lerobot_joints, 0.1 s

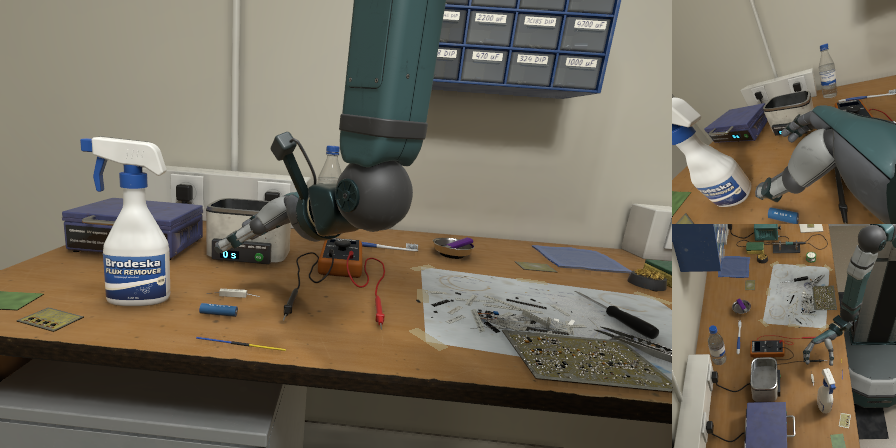R joints 47 84 93 -62 70, 504 -406 104, 85 -8 -52, -9 -100 1, 79, tips 15 0 125, 21 93 125, 4 94 125. Torso joints 816. Camera 351 114 259, 4 -97 -24, -100 -6 7
{"j1.pos": 46.6, "j2.pos": 84.2, "j3.pos": 93.2, "j4.pos": -62.5, "j5.pos": 69.9, "grip.pos": 82, "thumb_x.pos": 15.5, "thumb_y.pos": 0.0, "thumb_z.pos": 124.7, "index_x.pos": 21.1, "index_y.pos": 93.5, "index_z.pos": 125.1, "middle_x.pos": 4.4, "middle_y.pos": 93.8, "middle_z.pos": 125.1, "t1.pos": 816.5}

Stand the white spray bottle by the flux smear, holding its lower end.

{"done": true}
